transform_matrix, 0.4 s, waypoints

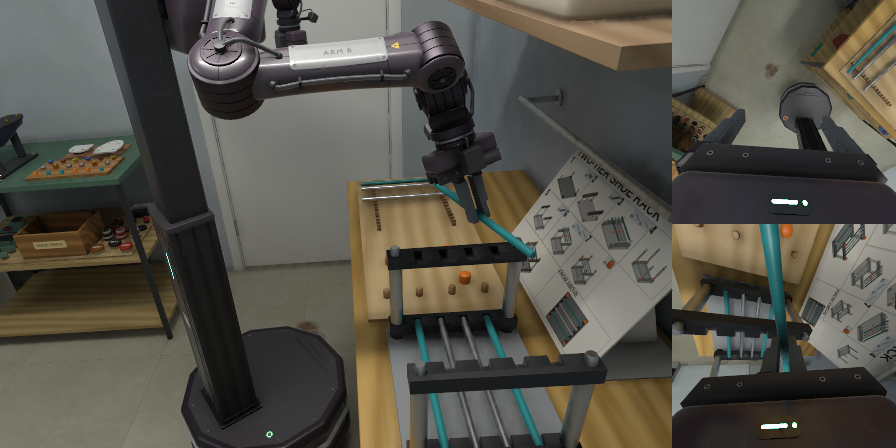R 224 -601 246, 10 -35 -93, 95 -23 19, 11. L 371 243 333, 0 0 -100, 0 -100 0, 110. Base. Camera -328 -1053 634, 46 74 -49, 82 -56 -8
right matrix: 0.281 0.954 0.101 0.224 0.907 -0.230 -0.352 -0.601 -0.313 0.190 -0.931 0.246; gripper: 0.011
left matrix: 1.000 0.001 -0.002 0.371 0.001 -1.000 -0.001 0.243 -0.002 0.001 -1.000 0.333; gripper: 0.110
base: 0.000 0.000 0.000

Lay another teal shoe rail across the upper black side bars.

right matrix: 0.524 0.851 0.030 0.175 0.789 -0.472 -0.393 -0.711 -0.321 0.229 -0.919 0.230; gripper: 0.007
left matrix: 1.000 0.001 -0.003 0.371 0.001 -1.000 -0.001 0.243 -0.003 0.001 -1.000 0.333
